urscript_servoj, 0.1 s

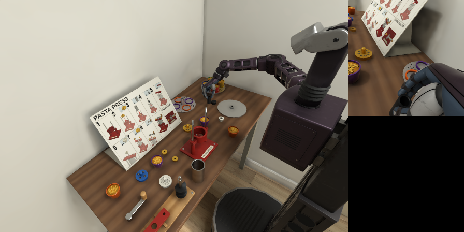R joints 86 52 -98 75 131 -55 -30, 538 -187 86, -30 30 -91, 71 70 0, 16, tips 13 26 104, 20 52 105, 6 55 105, -8 33 51, -18 33 46. Torso joints 605. Base. Camera 0 574 739, 58 -49 -65, -70 -71 -8
servoj([1.4931, 0.9043, -1.7065, 1.3010, 2.2826, -0.9649, -0.5302])
rq_move(206)
set_thumb([0.013, 0.026, 0.104])
set_index([0.020, 0.052, 0.105])
set_middle([0.006, 0.055, 0.105])
set_ring([-0.008, 0.033, 0.051])
set_little([-0.018, 0.033, 0.046])
set_torso([0.605])
set_base([0.000, 0.000, 0.0000])

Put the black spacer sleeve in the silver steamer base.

servoj([1.5463, 0.9631, -1.7373, 1.3891, 2.2125, -0.8618, -0.3304])
rq_move(253)
set_thumb([0.014, 0.033, 0.102])
set_index([0.020, 0.049, 0.104])
set_middle([0.005, 0.052, 0.104])
set_ring([-0.008, 0.034, 0.050])
set_little([-0.018, 0.034, 0.045])
